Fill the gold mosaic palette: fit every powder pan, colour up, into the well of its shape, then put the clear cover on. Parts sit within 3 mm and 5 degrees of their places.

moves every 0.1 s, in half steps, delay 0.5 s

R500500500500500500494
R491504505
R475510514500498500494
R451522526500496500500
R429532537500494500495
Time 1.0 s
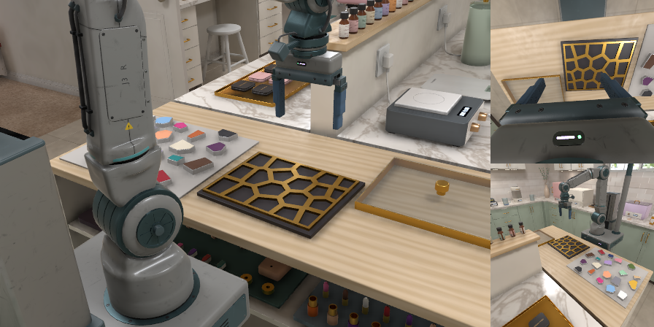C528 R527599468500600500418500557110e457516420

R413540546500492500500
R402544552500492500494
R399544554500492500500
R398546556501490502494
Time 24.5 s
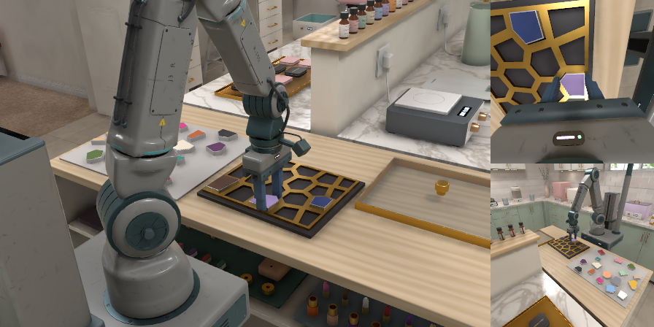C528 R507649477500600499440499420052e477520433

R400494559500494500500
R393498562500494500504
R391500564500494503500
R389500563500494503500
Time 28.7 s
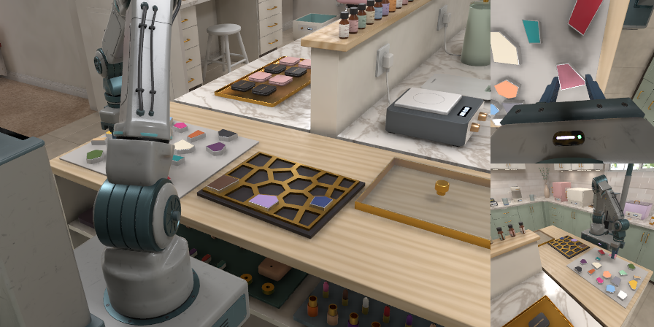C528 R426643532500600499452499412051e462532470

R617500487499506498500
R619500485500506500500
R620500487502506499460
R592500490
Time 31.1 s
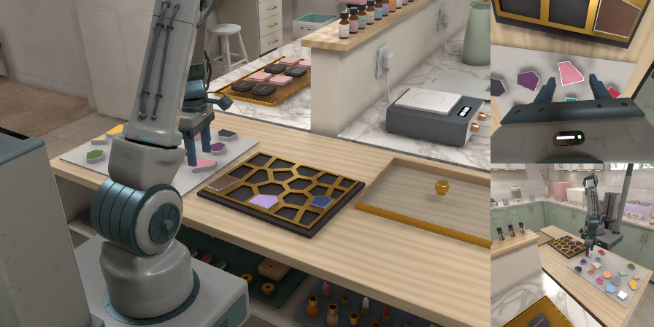C528 R467646526501600498462499407066e477530461

R501522502
R500518500
R500512500
R500508500500498500460
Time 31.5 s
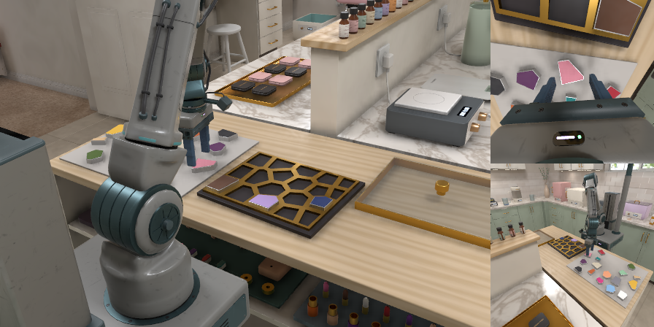C528 R467646526500600499463499407066e477529460

R500504500500500500460
R502500499500500500460
R502500499500500500490
R500496500500500500490
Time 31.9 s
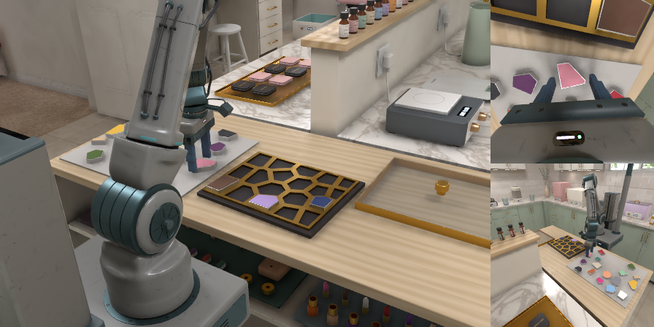C528 R467650526500600499463499407066e478531463

R500474500500500500490
R502454499
R516460497500502500500
R537480497500506500500
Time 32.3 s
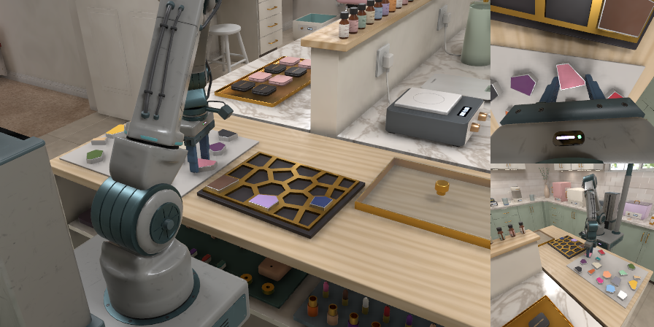C528 R467651526500600499463499407051e478531463

R564490495500510500500
R587494491500514500500
R602496490500518500500
R610500490500518500500
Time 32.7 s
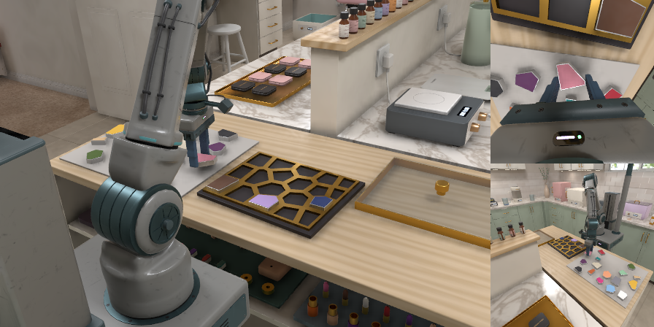C528 R467645525500600499463499407051e477529459

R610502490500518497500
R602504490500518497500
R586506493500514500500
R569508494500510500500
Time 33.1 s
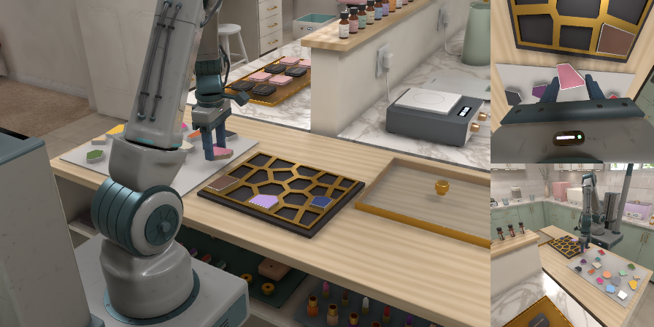C528 R480643524500600499456499410051e481529456

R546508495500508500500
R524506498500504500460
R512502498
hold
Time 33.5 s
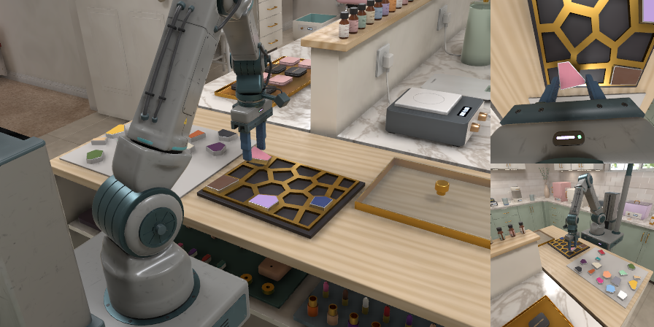C528 R503643522501600499444500417052e488530454

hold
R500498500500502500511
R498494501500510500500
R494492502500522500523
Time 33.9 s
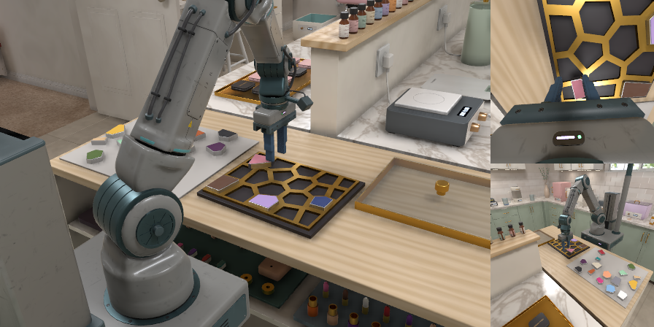C528 R514645521500600499440499420024e493533454

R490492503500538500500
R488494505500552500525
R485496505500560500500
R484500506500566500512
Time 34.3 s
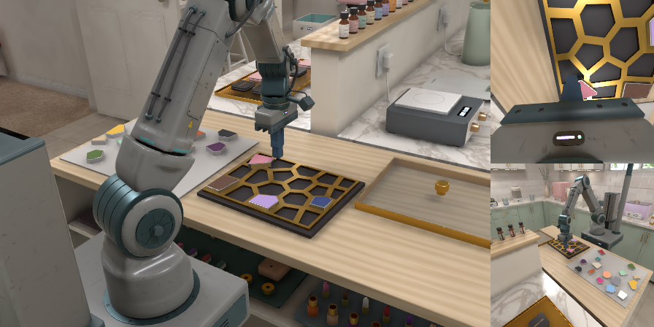C528 R515645521500600499438499421000e493533454

R484500506500568500500
R484500506500568500511
R484500506500566500500
R485500505500562500511
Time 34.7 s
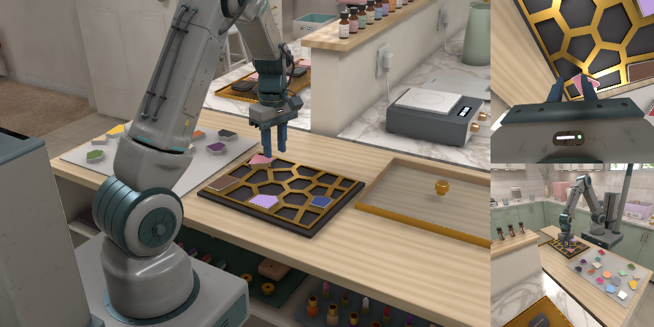C528 R512643522500600499417499445034e490532455

R488500505500552500500
R491500502500542500500
R494500502500528500500
R496500501500516500500
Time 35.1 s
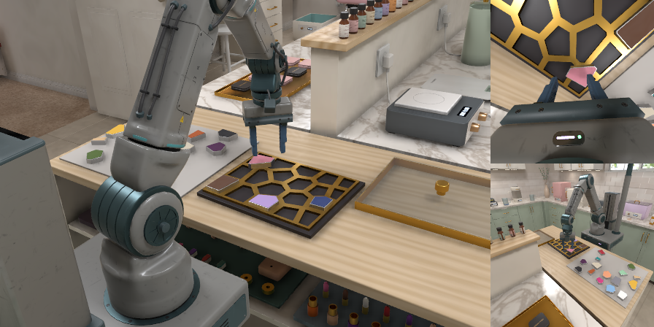C528 R509643523500600499400500493057e485531457

hold
hold
hold
R500510500500502500500
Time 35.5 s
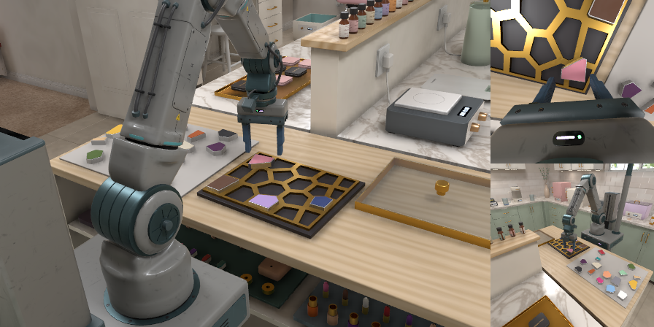C528 R507643524500600499405500530068e482530459

R500520497500504500500
R500522497500504500500
R500518500
R500512500
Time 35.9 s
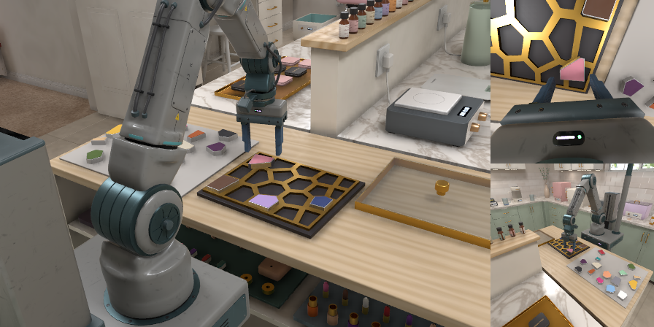C528 R506643524500600499406500534068e481530459

R500506500
hold
hold
R500500500500500500460
